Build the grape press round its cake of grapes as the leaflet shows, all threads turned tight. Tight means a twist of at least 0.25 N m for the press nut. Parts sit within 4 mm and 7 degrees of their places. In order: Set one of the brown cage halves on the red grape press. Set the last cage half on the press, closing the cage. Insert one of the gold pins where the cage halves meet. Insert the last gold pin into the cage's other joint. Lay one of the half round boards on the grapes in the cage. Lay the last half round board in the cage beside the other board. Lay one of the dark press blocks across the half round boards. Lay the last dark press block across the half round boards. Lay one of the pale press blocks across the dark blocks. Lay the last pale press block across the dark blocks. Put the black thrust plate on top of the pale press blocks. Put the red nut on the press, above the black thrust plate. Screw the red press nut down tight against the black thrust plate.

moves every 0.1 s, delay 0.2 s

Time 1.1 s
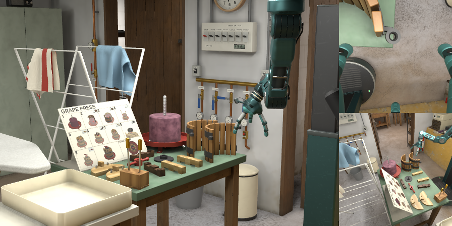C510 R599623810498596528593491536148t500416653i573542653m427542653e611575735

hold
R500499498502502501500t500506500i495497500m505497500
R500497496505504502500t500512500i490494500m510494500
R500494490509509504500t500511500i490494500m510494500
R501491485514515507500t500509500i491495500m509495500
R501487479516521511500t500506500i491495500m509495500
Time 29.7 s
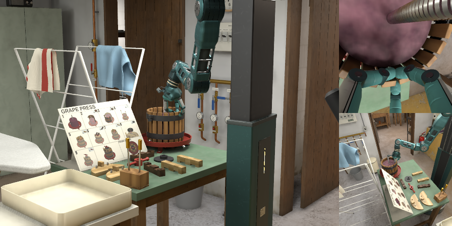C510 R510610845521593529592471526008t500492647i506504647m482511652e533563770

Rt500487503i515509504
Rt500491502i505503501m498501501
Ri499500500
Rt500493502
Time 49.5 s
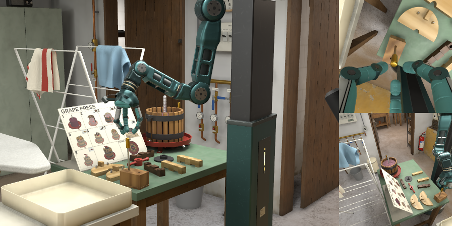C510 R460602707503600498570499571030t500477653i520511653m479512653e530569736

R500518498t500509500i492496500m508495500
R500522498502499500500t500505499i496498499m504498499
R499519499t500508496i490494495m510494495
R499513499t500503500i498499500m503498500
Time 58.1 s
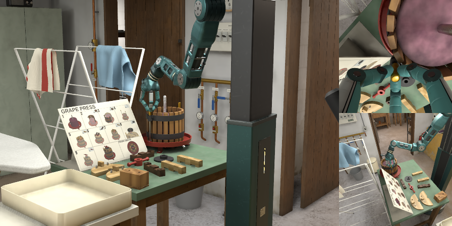C510 R477604840498600499592501461008t500487650i511506650m489506650e523559776

R498500497t500507497i491494495m509494495
Rt500499500i500500501m500500501
Rt500499500i501500500m499500500
Rt500499499i501501499m499501499
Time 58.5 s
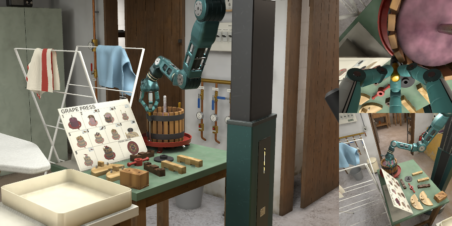C510 R476604840500600501592501461010t500487651i511506651m489506651e523559775

Rt500498499i501501499m499501499
Rm499501499
Rt500499500
hold
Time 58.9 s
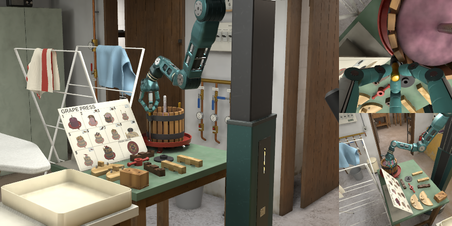C510 R476604840500600501592501461014t500484650i513508650m487508650e523559775

Rt500498501i503502501m497502501
Rt500497502i504502502m496502502
Rt500497502
Rt500497501i503502501
Rm498501501
R500496500
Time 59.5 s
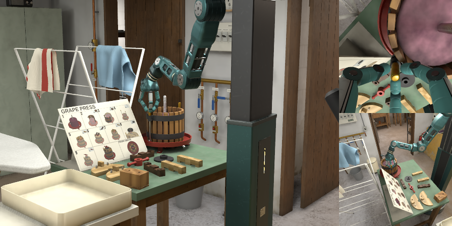C510 R476604840500600501592501461022t500480652i517510652m483510652e523559775

R500492500t500498500i502501500m498501500
R500481497502500501500t500496500i504502500m496502500
R500472493505499503500
R499475480511497509500
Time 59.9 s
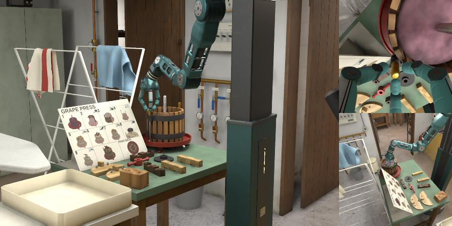C510 R476602840500600501592501461027t500478652i519511652m481511652e523559776

R498486464518495515500
R496501450521492518500
R493510444520491519500
R489518443516489517500
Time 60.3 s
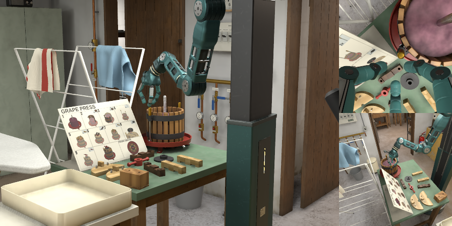C510 R475594831485597519592521468034t500475652i522513652m478513652e528565764

R486523444512489513500
R482527445508488509500
R481528446504487506500
R480528446501486503500
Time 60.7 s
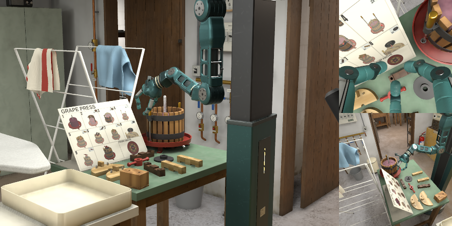C510 R470600808461586534589545488034t500475652i522513652m478513652e544570736

R479527446498486501500
R479526445496486499500
R479525445495486498500
R481524446494487495500
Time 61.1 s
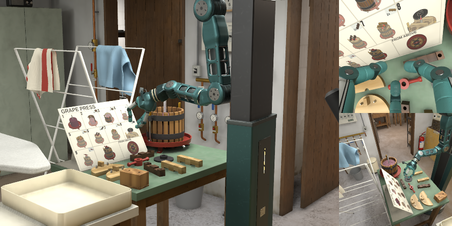C510 R461612786452584527588548506034t500475652i522513652m478513652e554568728

R482522447492488492500
R482520448490489486500
R481519451489490481500
R481518457488490475500
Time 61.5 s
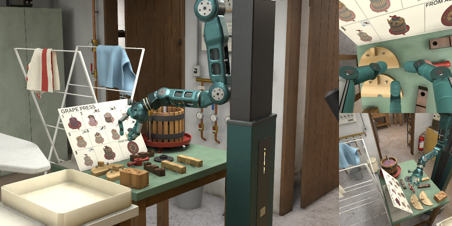C510 R454621763457589511589541517034t500475652i522513652m478513652e555569732

R482518463486491471500
R483517470486492469500
R485518476486493469500
R489518483489495475500
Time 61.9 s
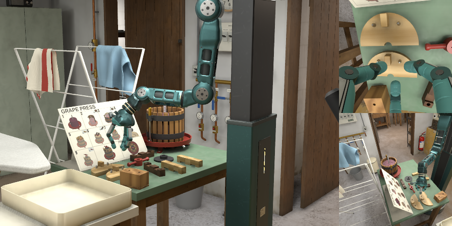C510 R447629745491599491596511525034t500475652i522513652m478513652e537570740

R494518490493497483500
R499516495497498492500
R500511499
R501506500500500500500
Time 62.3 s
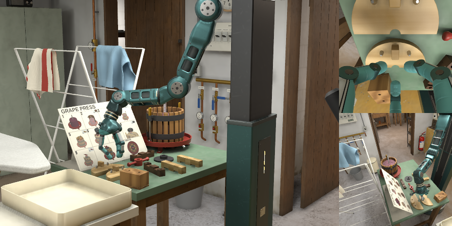C510 R444637739523595479593484532034t500475652i522513652m478513652e512564744

hold
hold
R500506501
R500513501
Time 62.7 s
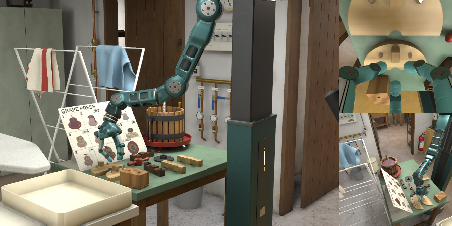C510 R444639739524595478593484532034t500475652i522513652m478513652e509563745

R500520500
R500523500t500502500i498499500m502499500
R500519500t500507500i493496500m507496500
R500512500t500511500i490494500m510494500
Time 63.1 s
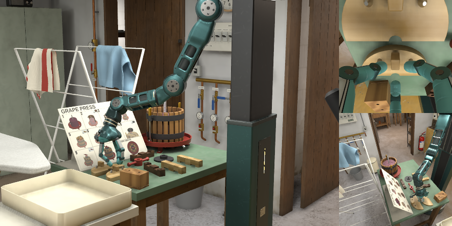C510 R444645739524595478593483532034t500475652i522513652m478513652e507562745

R500506500t500502500i497498499m503498499
Rt500506497i491495495m509495495
Rt500510494i486492491m514492491
Rt500513494i483490490m517490490
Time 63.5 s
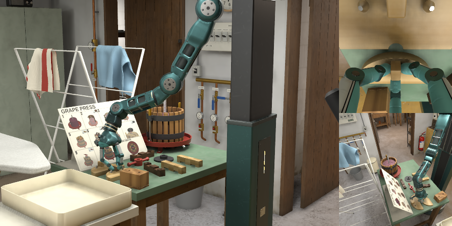C510 R444649739524595478593484532019t500483652i515509652m485509652e504560746

hold
Rm514492492
R500499500
R500496500
R500490501
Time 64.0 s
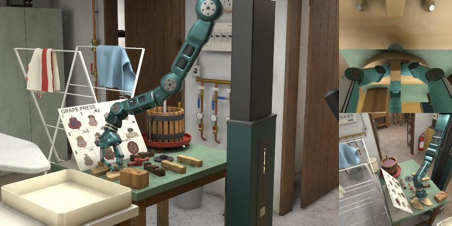C510 R444649739524595478593484532014t500484651i514508651m487507650e504560746

R500478502500498500500
R503468506500494500500
R509465515500485500500
R515470524500475500500
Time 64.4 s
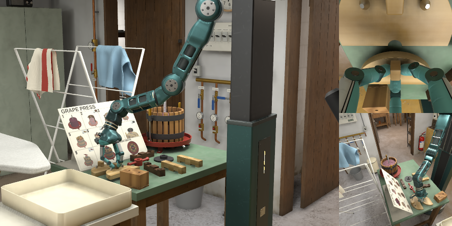C510 R444645739524595479593484533014t500484651i514508651m488507650e507562745

R518479531499468499500
R519486534499465499500
R519491536500464499500t500512494i485490492
R519494535500464500500i485490492
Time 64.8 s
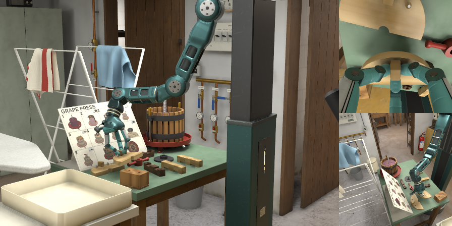C510 R450634748529595487579484559014t500484651i514508651m488507650e509563748

R518497535501464500500i485490491m512492493
R519501536502465500500i485490491m512492493
R517504536504465500500i485489491m512492493
R517506537505465500500i485489491m512492493
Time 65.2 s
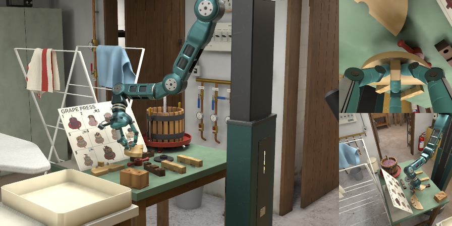C510 R458631763531595503540484590014t500484651i513508651m488507650e507561753

R516507536507466501500i486489491m512492493
R517507535510466501500i486489491m512492493
R518506532512466501500i486489491m512492493
R521504529512466501500i486489491m512492493
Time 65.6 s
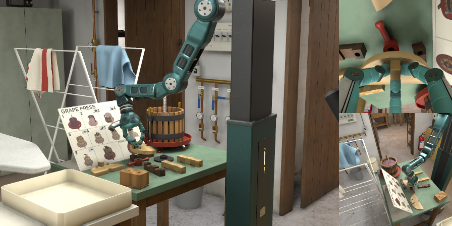C510 R464633778524594523494478597014t500484651i513508651m488507650e508561755

R525501527511466501500i486489491m512492493
R528498525509466500500i486489491m512492493
R528493524507466498500i486488491m512492493
R528488523505467497500i486488491m512492493
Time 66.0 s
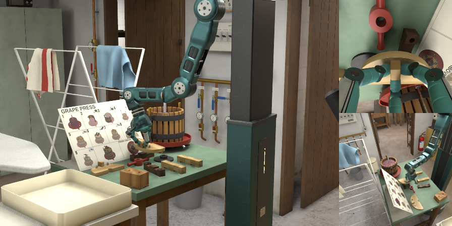C510 R472635791505589544451463579014t500484651i513508651m488507651e519566750

R527482522504468495500i486488491m512492493
R527476520504470494500i486488491m512492493
R527470517504472494500i486488491m512492493
R528465515504474493500i486488491m512492493
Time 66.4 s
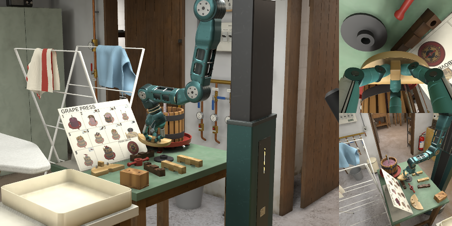C510 R484630801486586548420461546014t500484651i513508651m488507651e532569745

R528460513505476493500i486488491m512492493
R528456512505479493500i486488491m512492493
R528455512504481492500i486488491m511492493
R526455516503483492500i487487491m511492493
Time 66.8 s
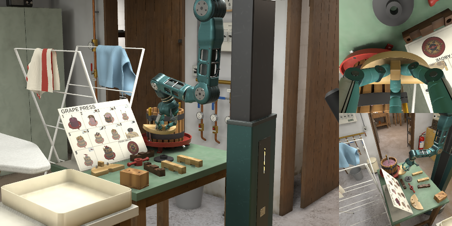C510 R495617808476586546406467512014t500484651i513508651m488507651e541570740

R519462528500484493500i487487491m511492493
R513471541496485493500t501513494i487487491m511492493
R509480553493487493500i487487491m511491493
R507486559491489493500i487487491m511492493
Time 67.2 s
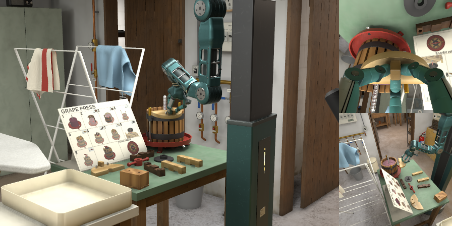C510 R505599815473587542404477487014t500484651i513508651m488507651e541570740

R505491560491491495500i487487490m511492493
R503496554493492496500i487487490m511492493
R498504540497494497500i487487490m511492493
R493511526499497499500t501513493i487487491m511492493
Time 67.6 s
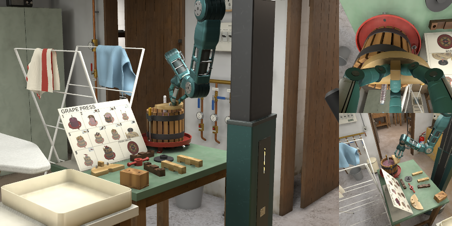C510 R508593837475593527405483473014t500484651i513508651m488507651e531565763

R492512512500499500500i487487491m511492493
R494508505t501513493i487487491m511492493
R496504501t501513493i487486491m511492493
Rt501513493i487486490m511492493
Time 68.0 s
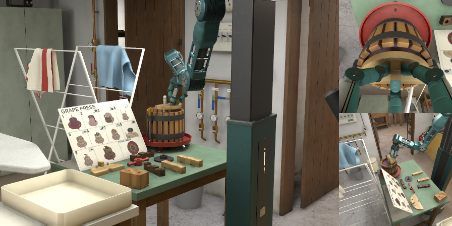C510 R507596850476595521407484468013t500484651i513508651m488507651e528561774

Rt501513493i487486490m510492493
Rt501513493i487486490m510492493
Rt501513493i487486491m510492494
R501500500t501513493i487486491m510492494
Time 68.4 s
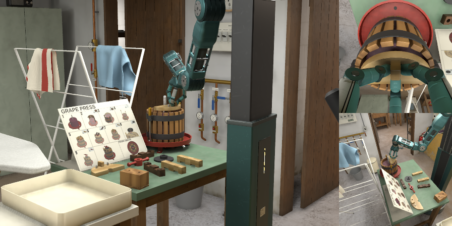C510 R506597850476595522407484468013t500484651i513508651m488507651e527561774

R501502500t501513493i487486491m510492494
R501503500t501513493i487486491m510492494
R500504500t501513493i487486491m510492494
R500505500i487486491m510492494
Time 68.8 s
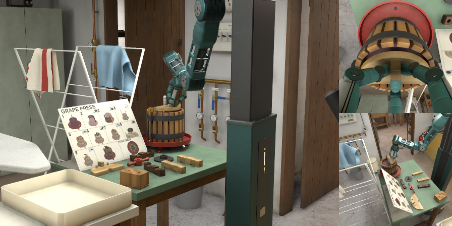C510 R506598850476595522407484468014t500484651i514508651m488507651e527561774

R500506500t501514493i487486490m510492494
R500505500t501514493i487486490m510492494
R500505500t501514493i487486490m510492494
R500505500t501514493i487486491m510492494
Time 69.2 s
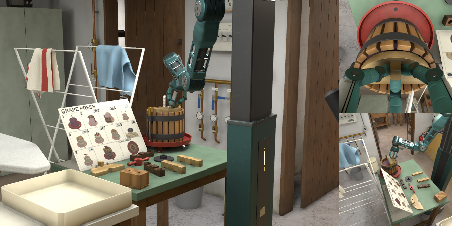C510 R506600850476595522407484468014t500485651i514508651m488507651e528561774

R500506500t501514493i487486491m510492494
R500505500i487486490m510492494
R500505499i487486490m510492494
R500505499t501514492i487485490m509492494
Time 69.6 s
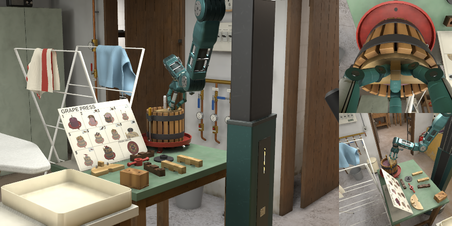C510 R506603850476595522407484468014t500485651i514508651m488507651e528561773

R500506499t501514492i487485490m509492494
R500505500t501514492i487485490m509492494
R500505500i487485490m509492494
R500505500t501514493i487485490m509492494
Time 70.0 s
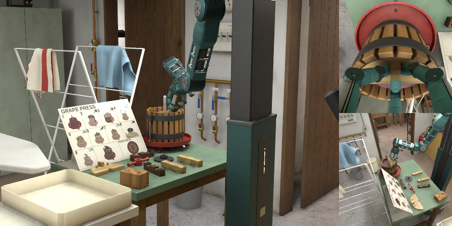C510 R506605850476595522407484468014t500485651i514508651m488507651e528562773

R500505500t501510495i489490493m507494496
R500503500t500504498i497496498m502498499
Rt500499500i501500500m499500500
Rt500499500m499501500
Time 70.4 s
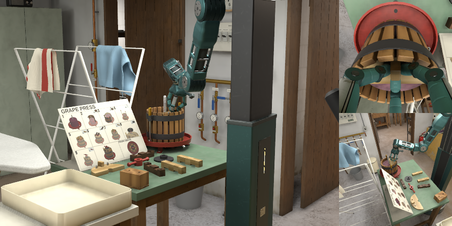C510 R506607850476595522407484468014t500484651i514508651m488507651e528562772

Rt500499500i501501500
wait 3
R500500499
R500497499
R500492499
R500486500t500498499i502501500m498501500
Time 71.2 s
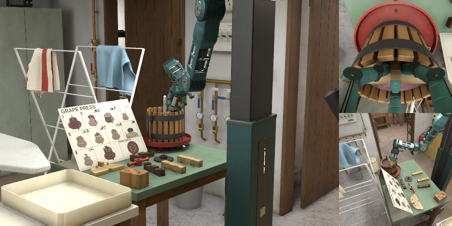C510 R506607850476595522407484468018t500482651i515509651m486508651e528562772

R500482498501500500500t500494500i505503500m494504500
R498482496503500500500t500493501i506503501m493504501
R493485490506498500500t500496502
R489489484510496501500t500498501m497502501
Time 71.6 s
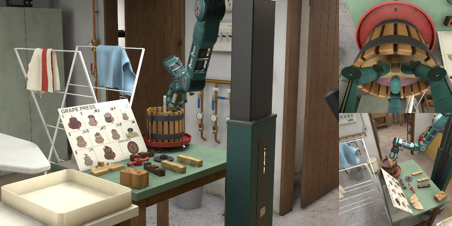C510 R506602850476594523407484468023t500480650i517510651m484509651e528561773

R484493478513495501500
R480495474514494502500
R476497470514492501500
R473499467513491501500
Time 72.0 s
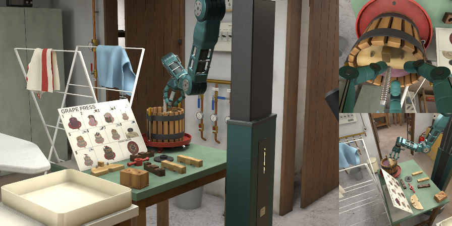C510 R502597845474591533408487463033t500475652i522512652m479512652e529565764

R468502462511489501500
R464502459509488501500
R461502457507486501500
R459503456505484500500
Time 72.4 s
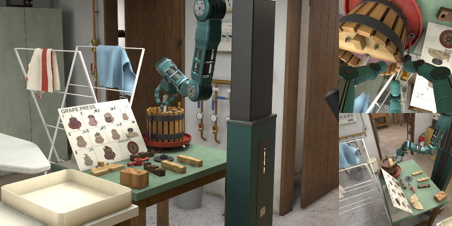C510 R491596832468583546414494450033t500475652i522512652m479512652e534569749

R458503454503483500500
R458503453501483500500
R458503454500483499500
R457503454499482498500
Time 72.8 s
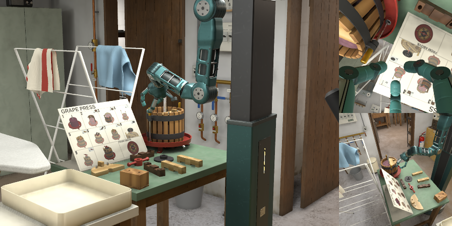C510 R474597813459579545426500432033t500475652i522512652m479512652e538570741

R456502454499482497500
R456502454497482495500
R456502455495483491500
R456502457493483487500
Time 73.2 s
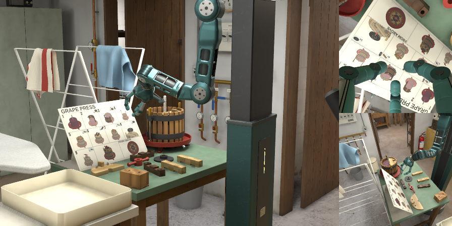C510 R456598794451580534445501417033t500475652i522512652m479512652e535570741

R458500460491484482500
R461499463489486478500
R466497467487489474500
R472495471485491471500
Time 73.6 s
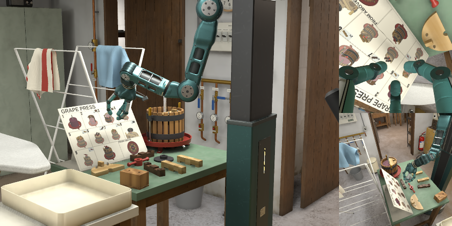C510 R439599776461590516466502406033t500475652i522513652m479512652e518566742

R479493476485494471500
R485492480486496473500
R490492484489498477500
R494492486491499481500
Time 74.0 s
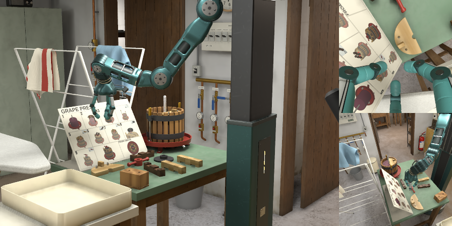C510 R428598763497600494477494403033t500475652i522513652m479512652e490552743

R497494490494500487500
R499496494496501492500
R500499497498501496500
hold
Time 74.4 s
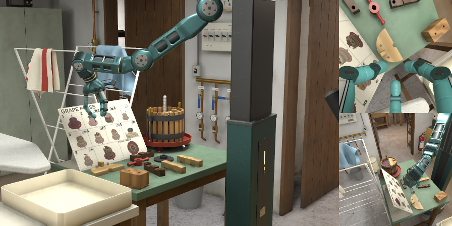C510 R425594757525595481477487404033t500475652i522513652m479512652e473534744

hold
hold
R501501501
R501505500e501505500
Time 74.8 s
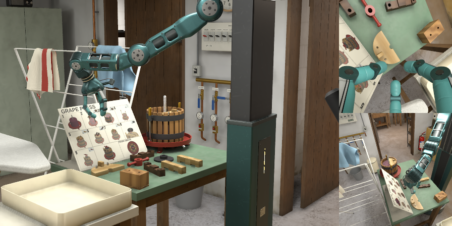C510 R426594756528594479475486404033t500475652i522513652m479512652e470530745

R500511500e500511500
R500517500e500518500
R499522500e500521500
R500527500e499521500
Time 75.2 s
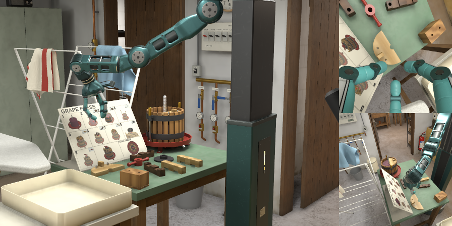C510 R426597756528594479475486404033t500475652i522513652m479512652e471532745

R500527500e499520500
R500524500e500521500
R500521500e500522500
R500521500e500522500
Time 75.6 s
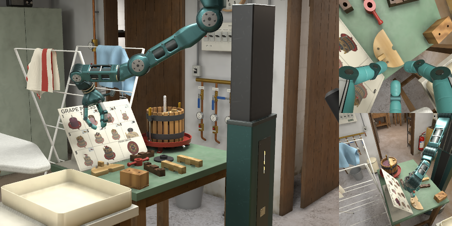C510 R426608756528594480476486404033t500475652i522513652m479512652e470541745

R500520501e500522500
R500521501e500522500
R500522500e500522500
R500523500e500522500
